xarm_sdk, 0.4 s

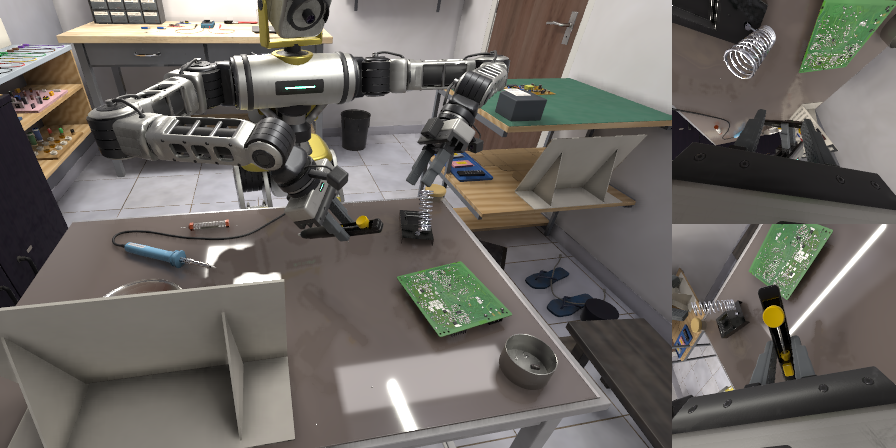R 497 -16 847, 4 58 -81, 76 -55 -35, 22. L 439 163 894, 33 -63 -71, 91 0 42, 50. Base. Camera 1020 -217 1242, -78 27 -57, 31 95 3
right.set_servo_cartesian([497.2, -15.8, 847.3, -156.6, -27.5, 42.7])
right.set_gripper_position(166)
left.set_servo_cartesian([439.2, 162.9, 894.1, 149.2, 34.6, 71.0])
left.set_gripper_position(386)
base.move(0.0, 0.0, 0.0)

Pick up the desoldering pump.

right.set_servo_cartesian([497.8, -17.5, 884.7, -147.7, -52.7, 49.7])
right.set_gripper_position(1)
left.set_servo_cartesian([472.3, 82.6, 911.0, 163.9, 42.8, 79.1])
left.set_gripper_position(363)
